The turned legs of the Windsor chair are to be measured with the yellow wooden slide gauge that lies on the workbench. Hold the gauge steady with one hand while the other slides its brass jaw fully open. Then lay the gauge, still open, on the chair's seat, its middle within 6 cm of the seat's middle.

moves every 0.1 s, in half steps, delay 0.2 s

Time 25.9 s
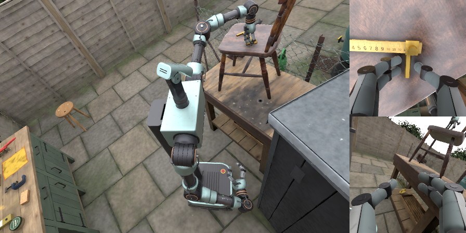C550 R509811374492499600589455507039t500472645i512528647m488527647e446773332 L572719558500600500528500404023t500521646i512481646m488480647e495664536

Lt500494500i500505500m500505500
Lt500494500i500505500m500505500
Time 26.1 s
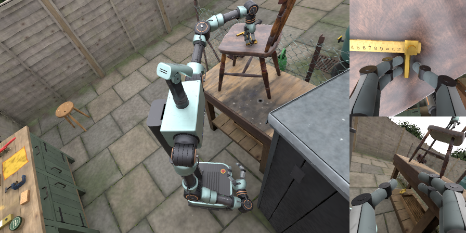C550 R509812374492499600589455507039t500472645i512528647m488527647e446773332 L572719557500600500528499404016t500517646i512484646m488484647e495664536

Lt500494500i500505500m500505500
Lt500494500i500502500m500506500
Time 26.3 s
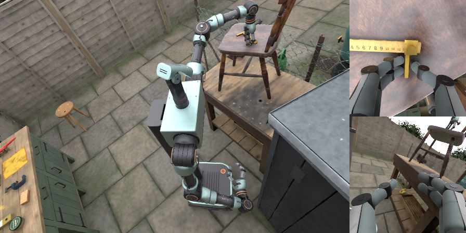C550 R509812374492499600589455507039t500472645i512528647m488527647e446773332 L572719557500600500528499404012t500514646i512486647m488486647e495664536

L498504502t500493497i500504498m500504498
Lt500483491i500513494m500512494
Lt500474484i500520490m500520489
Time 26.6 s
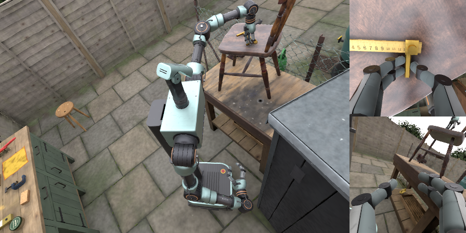C550 R509812374492499600589455507039t500472645i512528647m488527647e446773332 L572718557500600499528499404008t500513647i512487647m488488647e495664536

Lt500473483i500522489m500522489
hold
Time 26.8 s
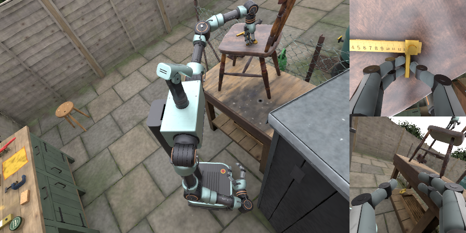C550 R509812374492499600589455507039t500472645i512528647m488527647e446773332 L572719557500600500528499404007t500512646i512488647m488488647e495664536

L498500500t500474485
L498492502
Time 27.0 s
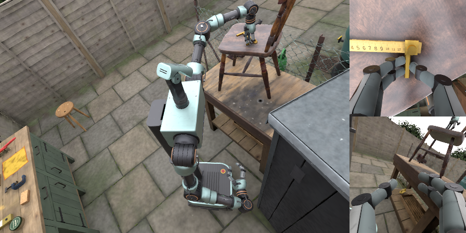C550 R509812374492499600589455507039t500472645i512528647m488527647e446773332 L572719558500600500528500404005t500510645i512489646m488489646e495664536

L499482504
L500478508
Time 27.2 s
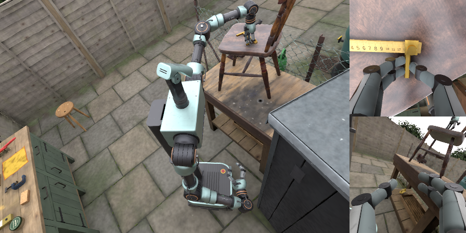C550 R509812374492499600589455507039t500472645i512528647m488527647e446773332 L572719558500600500528500404005t500510645i512489646m488489646e495664536

L501478513
L503486515
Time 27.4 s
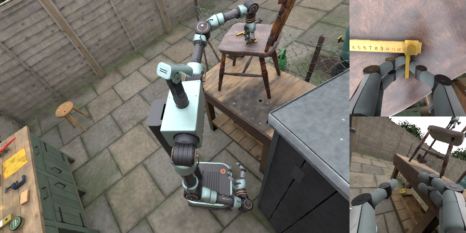C550 R509811374492499600589455507039t500472645i512528647m488527647e446773332 L572717559500600500528500404005t500510645i512488646m488489646e496663535

L503496513
L501502506
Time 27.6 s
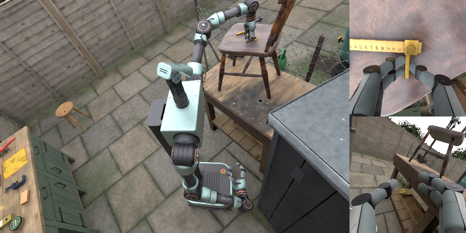C550 R509811374492499600589455507039t500472645i512528647m488527647e446773332 L573715560500600500528500404005t500510645i512488646m488489646e497662534

hold
hold
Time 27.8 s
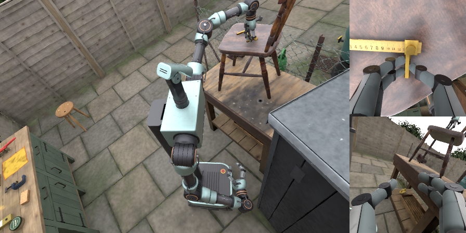C550 R509812374492499600589455507039t500472645i512528647m488527647e446773332 L574716562500600500527500404005t500510645i512488646m488489646e499661533

hold
hold
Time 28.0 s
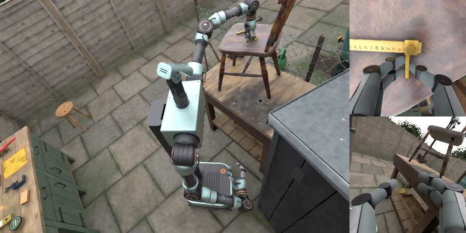C550 R509812374492499600589456507039t500472645i512528647m488527647e446773332 L574716562500600500527500404005t500510645i512488646m488489646e499661533

hold
L495496495
hold
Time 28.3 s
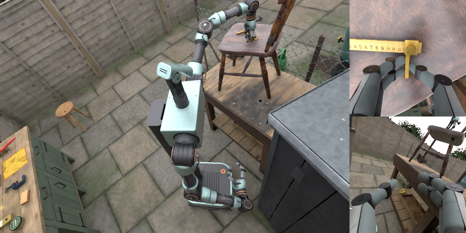C550 R509811374492499600589455507039t500472645i512528647m488527647e446773332 L574716562500600500527500404005t500510645i512488646m488489646e499661533

hold
hold
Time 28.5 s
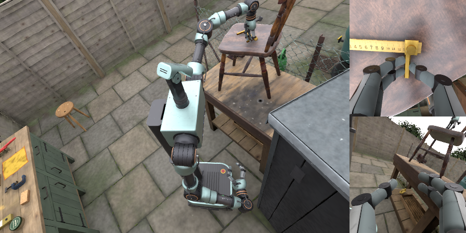C550 R509812374492499600589456507039t500472645i512528647m488527647e446773332 L574716562500600500528500404005t500510645i512488646m488489646e499661533

L496498497
L496502497
L496506497
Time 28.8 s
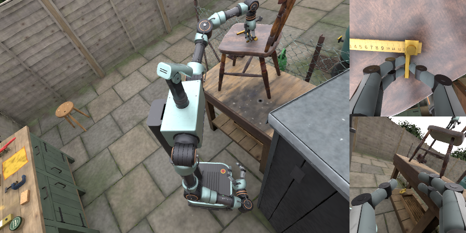C550 R509812374492499600589455507039t500472645i512528647m488527647e446773332 L573716562500600500528500404005t500510645i512488646m488489646e499661533

L496508499
L496508499
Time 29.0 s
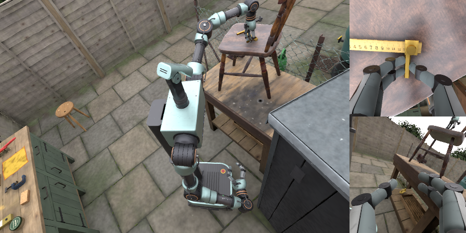C550 R509812374492499600589456507039t500472645i512528647m488527647e446773332 L573717562500600500528500404005t500510645i512488646m488489646e499661533

L496510497
L496510497
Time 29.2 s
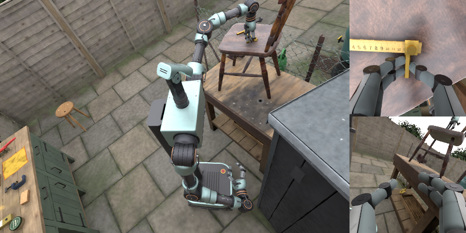C550 R509812374492499600589455507039t500472645i512528647m488527647e446773332 L573718562500600500528500404005t500510645i512488646m488489646e499662534

L496508497
L496496497
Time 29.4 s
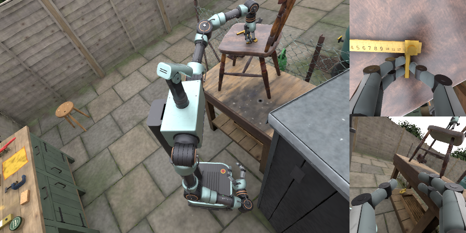C550 R509812374492499600589455507039t500472645i512528647m488527647e446773332 L573719562500600500527500404005t500510645i512489646m488489646e498663534

hold
hold
